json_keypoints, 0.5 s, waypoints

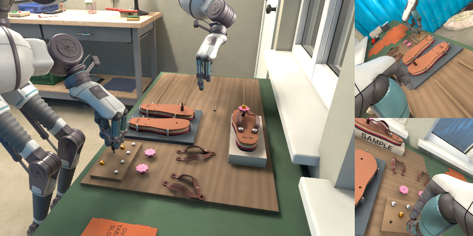R 564 -335 57, 0 0 -100, 95 -33 0, 0, tips 21 44 153, 25 69 155, 9 54 81. L 752 67 101, 1 -1 -100, 13 99 -1, 47, tips 21 -12 154, 21 -104 155, 9 -54 93. Base. Camera 880 -910 464, -21 86 -47, 97 23 0
{"right": {"points": [564.1, -334.3, 177.1, 554.7, -331.4, 57.0, 573.7, -337.9, 57.1], "thumb": [21.3, 44.0, 152.9], "index": [24.8, 69.0, 154.7], "middle": [8.7, 54.1, 81.3]}, "left": {"points": [751.1, 67.6, 221.1, 756.3, 99.9, 100.8, 747.7, 33.3, 101.3], "thumb": [21.4, -11.7, 153.7], "index": [21.2, -104.0, 154.6], "middle": [8.9, -54.4, 92.8]}, "base": [0.0, 0.0, 0.000]}

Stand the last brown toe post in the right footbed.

{"right": {"points": [603.0, -287.8, 216.5, 594.6, -285.8, 96.4, 614.7, -289.9, 96.7], "thumb": [23.1, 55.3, 149.0], "index": [26.5, 58.0, 150.8], "middle": [8.7, 56.0, 78.0]}, "left": {"points": [751.0, 67.7, 221.2, 756.2, 100.2, 100.9, 747.6, 33.2, 101.4], "thumb": [21.4, -11.4, 153.6], "index": [21.9, -104.1, 154.6], "middle": [8.9, -54.4, 92.9]}, "base": [-0.1, 0.0, 0.000]}
